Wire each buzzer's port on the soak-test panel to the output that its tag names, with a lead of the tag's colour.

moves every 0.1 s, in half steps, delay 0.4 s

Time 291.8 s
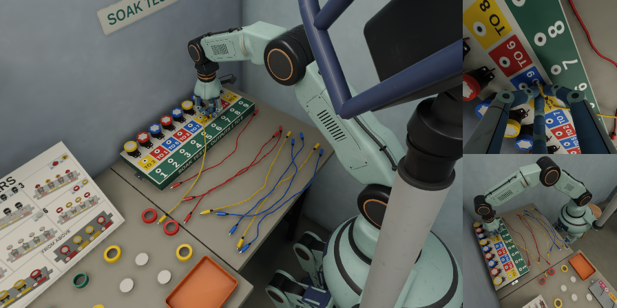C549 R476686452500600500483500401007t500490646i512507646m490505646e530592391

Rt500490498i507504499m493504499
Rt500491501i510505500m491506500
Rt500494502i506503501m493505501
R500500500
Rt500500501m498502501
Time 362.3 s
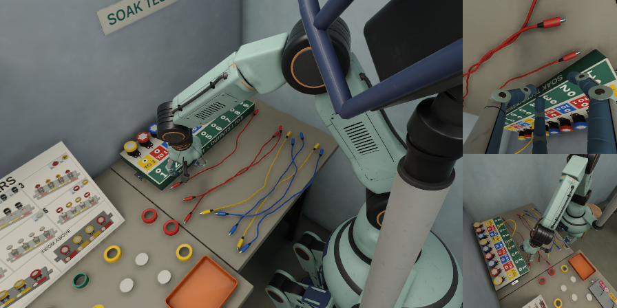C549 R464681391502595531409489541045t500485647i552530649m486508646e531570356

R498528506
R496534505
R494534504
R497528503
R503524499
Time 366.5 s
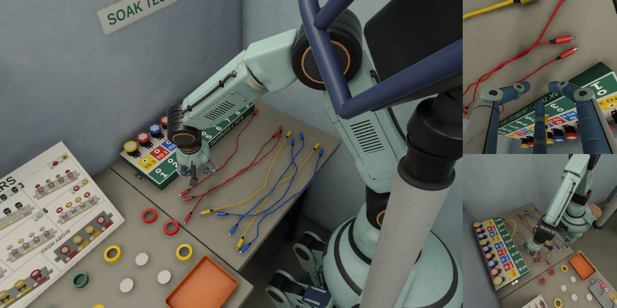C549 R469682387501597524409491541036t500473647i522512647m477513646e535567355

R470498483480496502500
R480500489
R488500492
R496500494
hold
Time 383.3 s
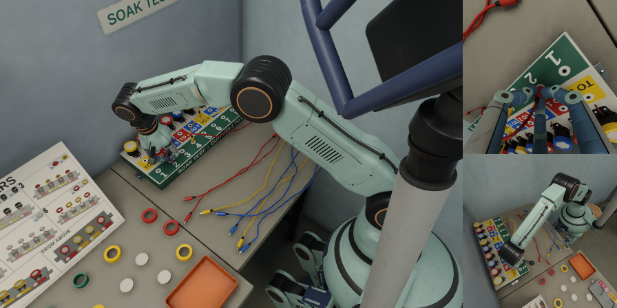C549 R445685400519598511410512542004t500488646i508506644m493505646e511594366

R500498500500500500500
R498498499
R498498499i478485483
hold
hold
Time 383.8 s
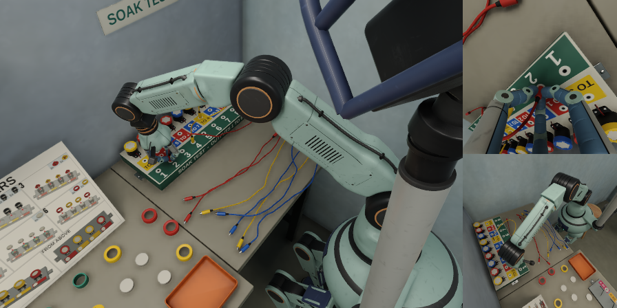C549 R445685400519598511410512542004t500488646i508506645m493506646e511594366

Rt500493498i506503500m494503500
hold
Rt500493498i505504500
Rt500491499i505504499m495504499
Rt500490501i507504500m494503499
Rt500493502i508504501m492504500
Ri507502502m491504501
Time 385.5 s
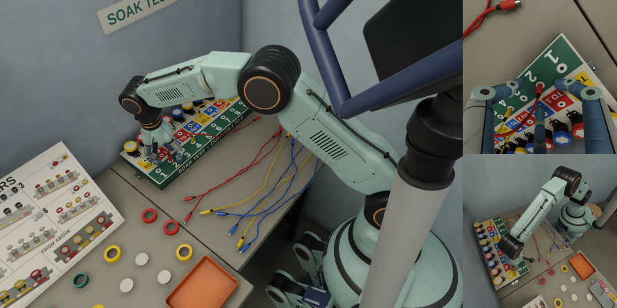C549 R445682400509599506409505542066t500458646i535520647m465520647e515589366

R503428499
R503426499
R503430497
R503428497
R503430499498498499500
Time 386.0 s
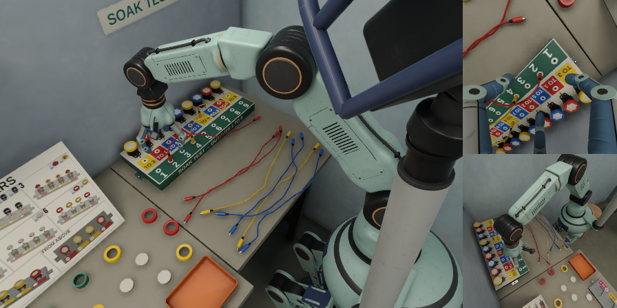C549 R446664400500600501409500542092t500446646i547527647m453527647e523580366

R503428499499492502500
R504428499501484503500
R507426498503474503500
R511428504504466506500
R535442522506464508500
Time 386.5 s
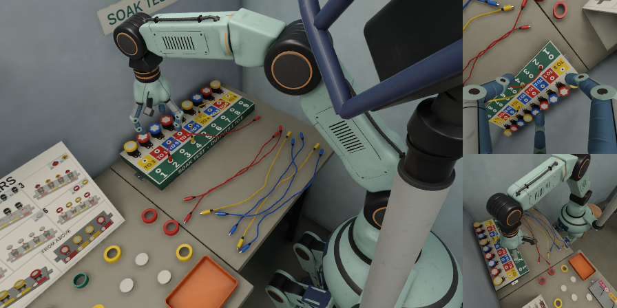C549 R447645399500600500409500541092t500446646i547527647m453527647e526576364

R560458542504464506500
R579480554504464506500
R587502562506462506500
R589510562506462506500
R588510564504464506500
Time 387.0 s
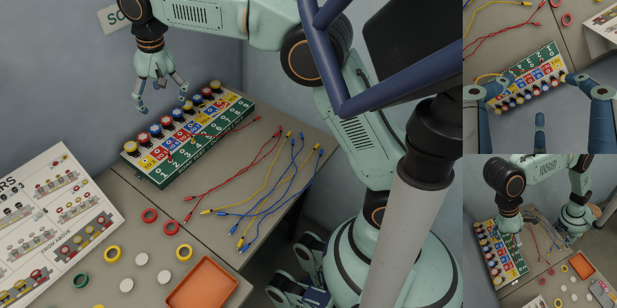C549 R452627402494600503401493514092t500446646i547527647m453527647e533571362

R589512567504462506500
R588512564504462506500
R588514564506462506500
R586518563507464504500
R584530563507462504500
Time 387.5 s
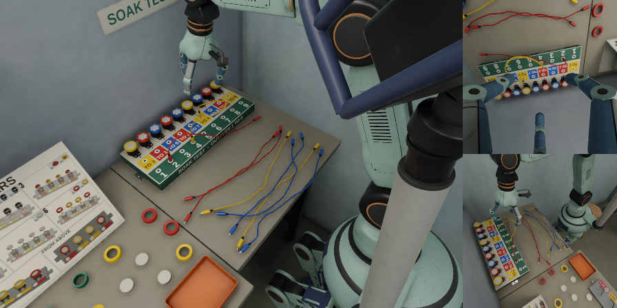C549 R476627419486599503403487479092t500446646i547527647m453527647e550561361

R576546556504462506500
R562570547504462506500
R549586536507464504500
R530598523507464504500
R516606514506462506500
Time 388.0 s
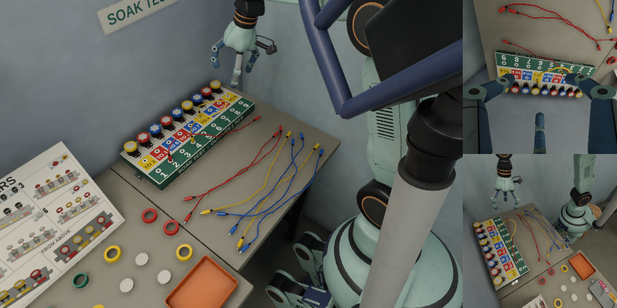C549 R499633436478598501418482445092t500446646i547527647m453527647e559558362

R506610506504462506500
R501608503504464506500
R500596500504468506500
R500580500504474506500
R500558500503486503500
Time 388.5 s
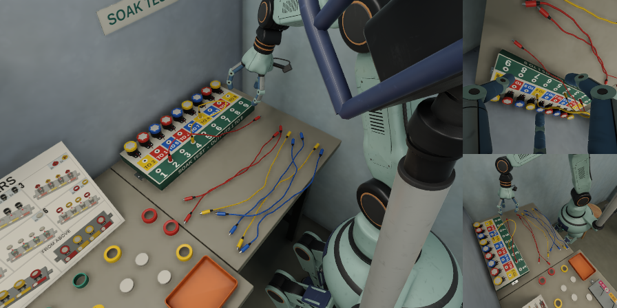C549 R508658443472596496443481420092t500446646i547527647m453527647e559562371

R501534498
R501514498
hold
hold
R500500500t500490500i490495500m508495500
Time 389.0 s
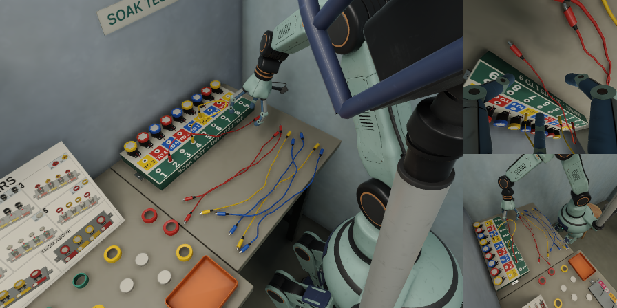C549 R508680443469595493463481409092t500446646i547527647m453527647e554569382

Ri491495501m510494501
Rt500491500i493496502m507496502
Rt500493500i494497502m506497502
Rt500495500i493496502m507496502
Rt500496500i492495501m508495501
Ri491495500m509495500
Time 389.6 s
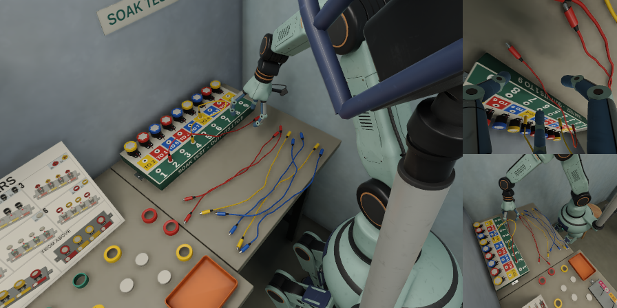C549 R509681443469595493463481409087t500438647i540523647m460523647e554569382

Ri491494499m509495499
Ri491494499m509495499
Ri491495499m509495499
Ri491495499m509495499
Ri491495499m509495499
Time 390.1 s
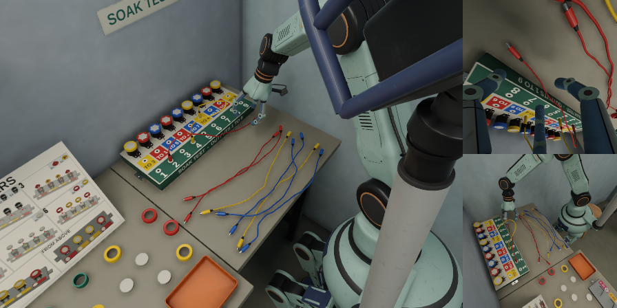C549 R509681443469595493463481409076t500432647i530518649m469518649e554569382

R500502500i492496498m508495498
R498510499
R496518499
R496530499i499499500m502499500
R496538499
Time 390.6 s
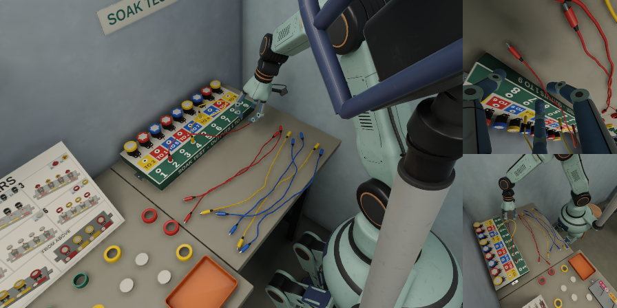C549 R509681443469595493463481409057t500432647i517510648m482510648e554569382

R498534499
R503528499
R506522496
R511516491
R517508487
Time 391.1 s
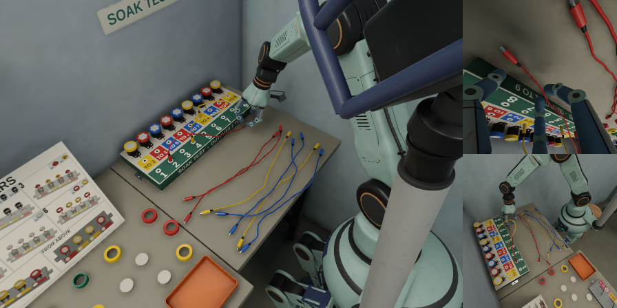C549 R508688443469595493463481409050t500432647i514508647m487508647e553572385

R520502484
R518502485t500497500
R512500489t500495500
R506494496
R500484500t500495500
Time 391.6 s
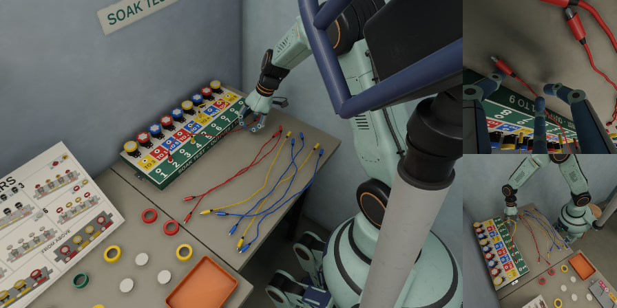C549 R511692441469595493463481409050t500431647i514508647m487508647e552572386

R497470501t500502500
R497462501t500505500
R497466501
R497478501t500503500
R499488502
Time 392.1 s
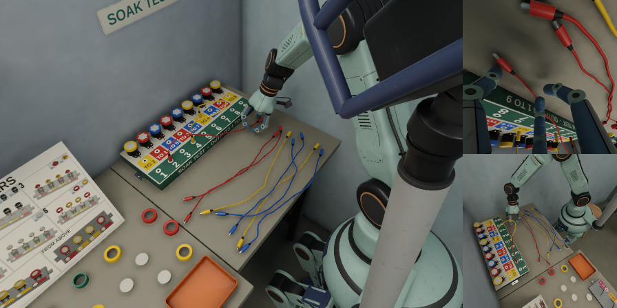C549 R513690439469595493463481409054t500425646i514508647m487508647e554570384

hold
hold
hold
Rt500523501i506503499m494503499
hold
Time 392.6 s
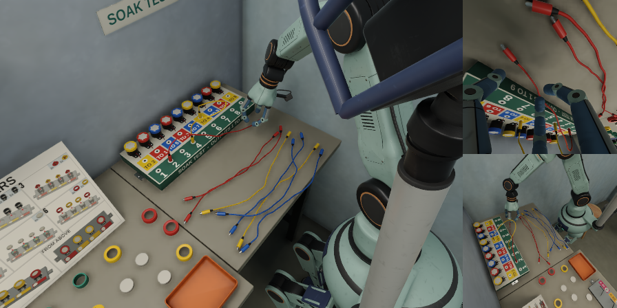C549 R512683439469595493463481409051t500431647i514508647m487508647e555568381

Rt500523501i506504500m494504500
Rt500518500i506504501m493504501
Rt500516500m495503501
Rt500516499
Rt500512499
hold
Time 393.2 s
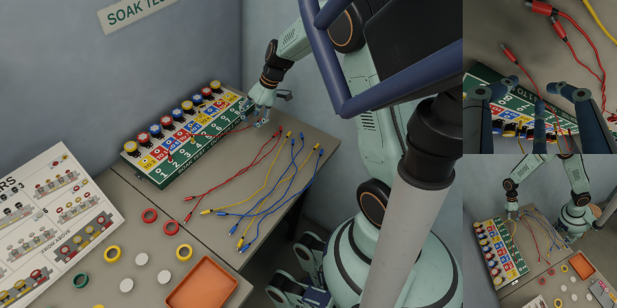C549 R512684439469595493463481409043t500455648i519511646m481511646e555568381

hold
hold
R500496500499506496500
R500494500501514490500
R498490506501522485500
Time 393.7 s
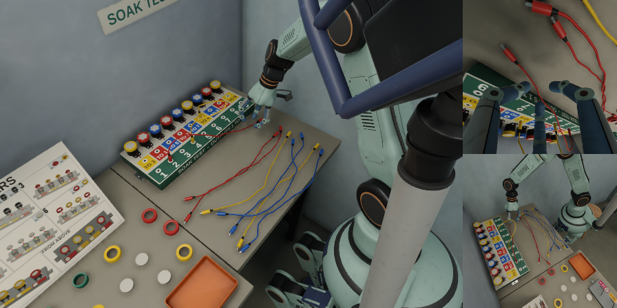C549 R512684439469595493463481409036t500474647i523513647m477513647e555568381

R500490513501526485500
R503490522501528484500
R503492528500528483500
R503496533500528483500
R504498537501528484500
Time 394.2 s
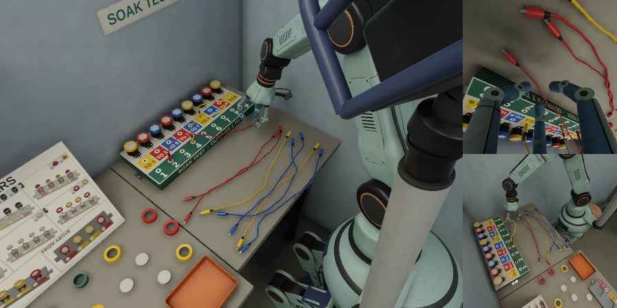C549 R513682440476597496451485414036t500475647i523513647m477513647e555567379

R505496535501526484500
R504498531500526483500
R504500527501522485500
R503500522501518490500
R502500513500510494500
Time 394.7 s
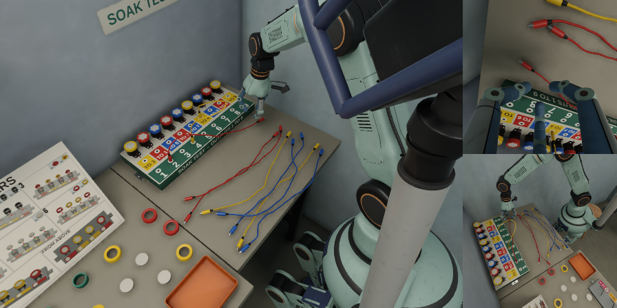C549 R514681449492600501428495430036t500475647i523513647m477513647e552570382

R501500509
hold
hold
hold
hold
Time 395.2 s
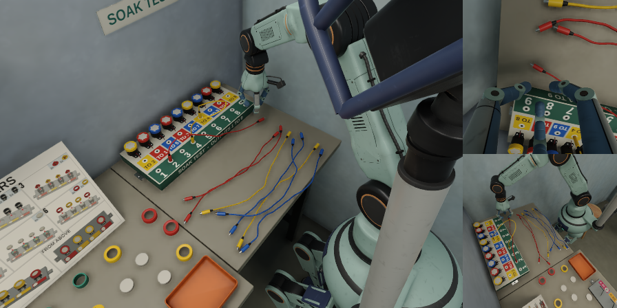C549 R515680455502600501418503442036t500475647i523513647m477513647e549574386

hold
R505508498
R512518496500502500500
R520532492
R522544491
R520546492
R513540494
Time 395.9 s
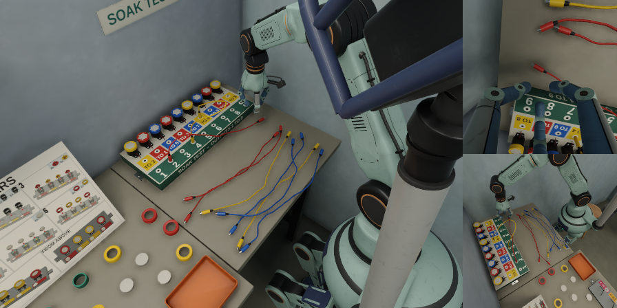C549 R516681455502600502418503442036t500475647i523513647m477513647e549574386

R505526498
R503516499
R500508500
hold
hold
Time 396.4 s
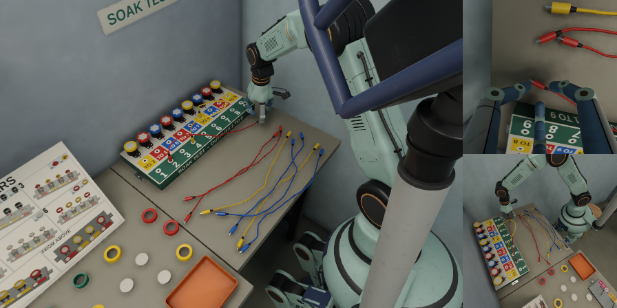C549 R521691453502600501418503443036t500475647i523513647m477513647e549576389

hold
Ri499500500m501500500
hold
hold
Ri499499500
Rm501499500
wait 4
R500508500i492495501m508496501
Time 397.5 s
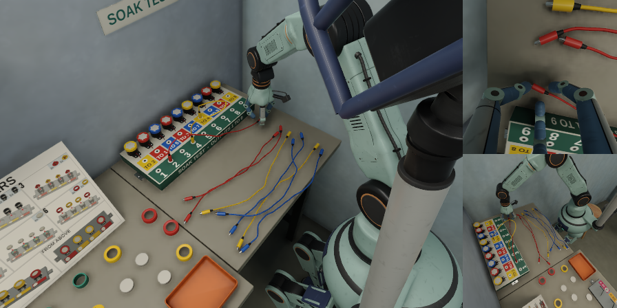C549 R521694453502600501418503443033t500475647i521512647m479512647e549577389

R500514500
R500512500i491495500m509495500
Rt500501499i493496499m507496499
Ri491495498m508494498
Rt500502499i490494497m506496498
Ri490494496
Ri490495496
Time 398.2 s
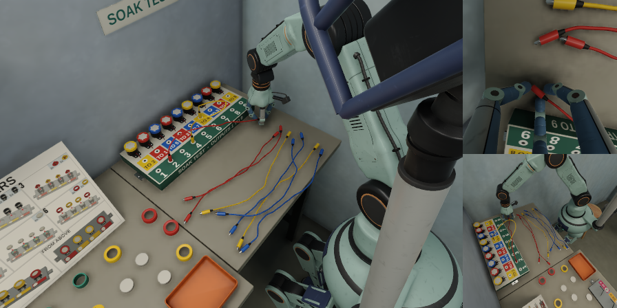C549 R521695453502600502418503443021t500475647i513508647m487508647e548577390

Rt500504499i492496495m505499497
Rm506499497
Rt500506500i495498496m507500496
R500502500504500495500i497499496m508500496
R499502497508500490500
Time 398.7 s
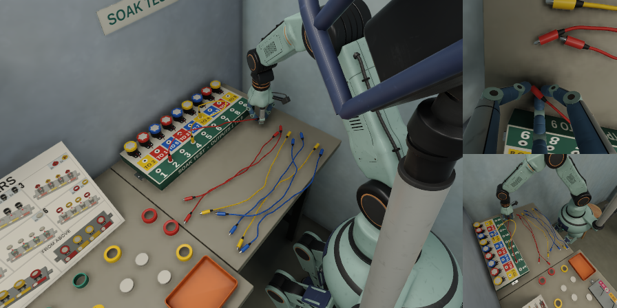C549 R521695453502600502418503443016t500475646i509505647m489505647e548577390

R498500495513502481500
R496498494517502474500
R496498494521500471500
R498498493521500469500t500497498i498498502m497497502
R501498492522500467500t500495497i495496501m496496503
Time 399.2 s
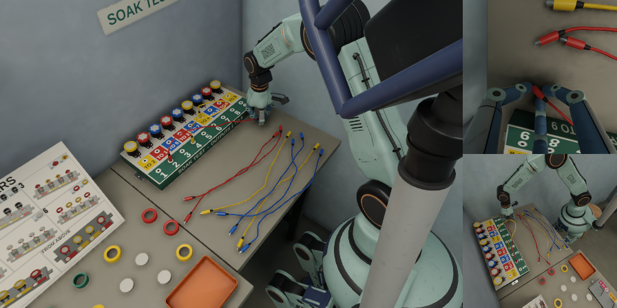C549 R521695453508600505418510443016t500477647i511507646m491507646e547577389

R501500492524500468500t500495497i493494500m496495503
R501500492524500468500i494495499
R501500492521500469500t500502499i496497498m503499499
R501500492521500469500t500507501i499500498m508502497
R501500492524502468500
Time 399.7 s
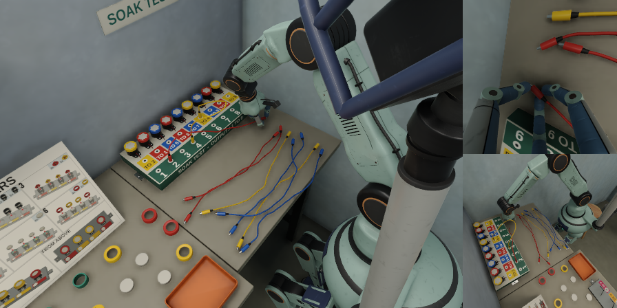C549 R521694451536590524426543449018t500473646i510505647m487505648e540579385

R501502492524502468500
R501504492521500471500t500501501i501502499m502501498
R502502494514500477500t500501500i501502499m501501497
R501500496509500486500t500502500i501503498m500502497
R501500498504500493500m501501497
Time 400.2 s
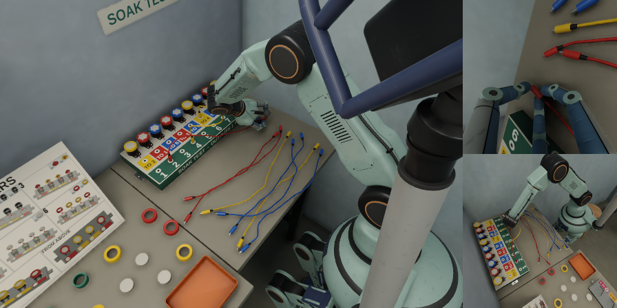C549 R522694449560569541443573461016t500475646i510505647m489505648e530585384

Rt500500499i498501499m501500499
Rt500499500i498499501m502498501
Ri499498501m503496501
Ri498496501m505494500
Ri498495501m505494500
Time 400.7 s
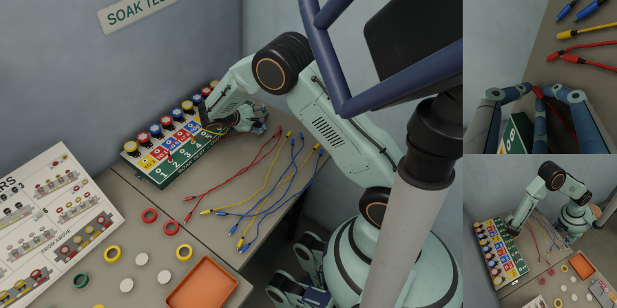C549 R523694448569555547455584469017t500477647i511508645m490507645e523592384

Ri496496500m503497501
Ri495497499m501501501
Rt500511500i493500497m499506501
Ri494503496m497510499
Rt500511499i497506497m497512499
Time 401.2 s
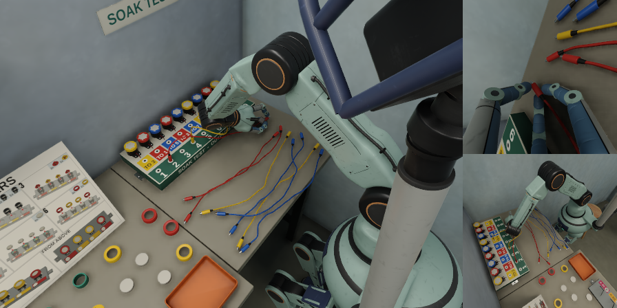C549 R523694448569555547455584469014t500475647i512504648m492502647e523592384

Rt500513497i502506498m496510499
Rt500514496i506502499m498500499
Rt500513496i509497501m500493500
hold
Rt500488502i497488500m504490500
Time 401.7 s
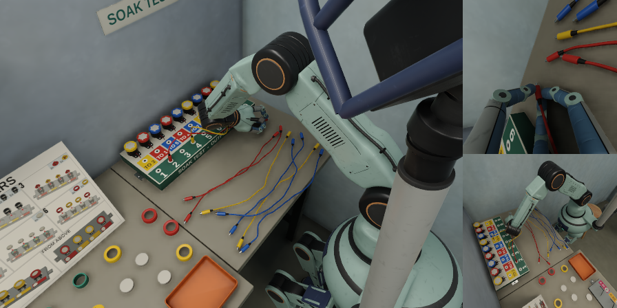C549 R523694448569555547455584469012t500485647i506509645m489512647e523592384

Ri494492500m503495500
Rt500488503i495498501m502499500
Rt500499501i498502501m500502500
Ri500504501m500503500
Ri500502500
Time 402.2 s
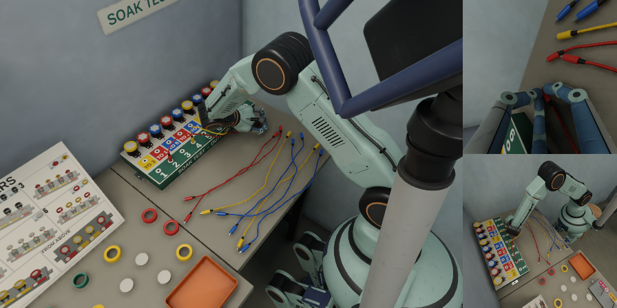C549 R523694448569555547455584469007t500491645i513504646m489504647e523592384

hold
Rm499502500
Rt500506500i495498500m505498500
hold
Rt500507500i499500500
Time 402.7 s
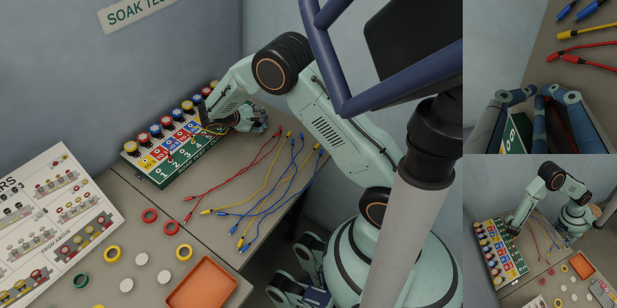C549 R523694448569555547455584469008t500486647i510505647m490505647e523592384

R500498500t500503499i496499498m503499498
Rt500507495i488494493m511495493
R500494500t500511493i483491489m516492489
R500488500t500504497i492496496m507497496
R501482498t500502499i495498498m504498498
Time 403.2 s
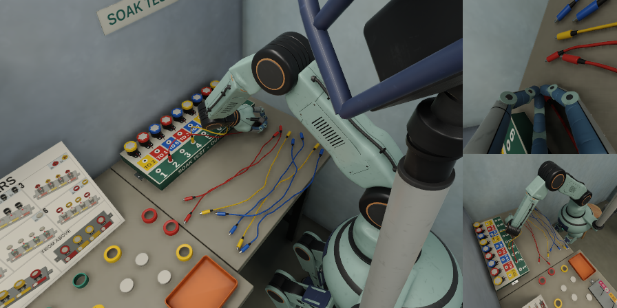C549 R523694448569555547455584469002t500492648i509504648m492504648e523592384

R501476498
R500472500
R500472500
R500476500
R500482500
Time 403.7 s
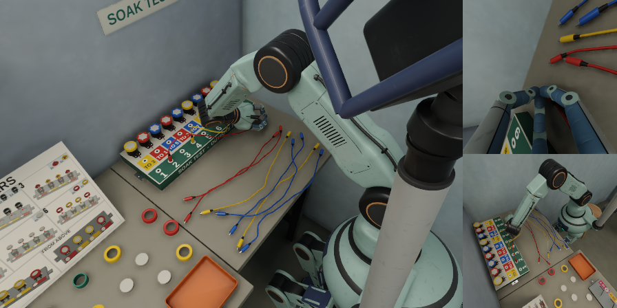C549 R523690448569555547455584469000t500492646i507503647m494503646e524590383

R500490500
hold
R500498500
hold
hold
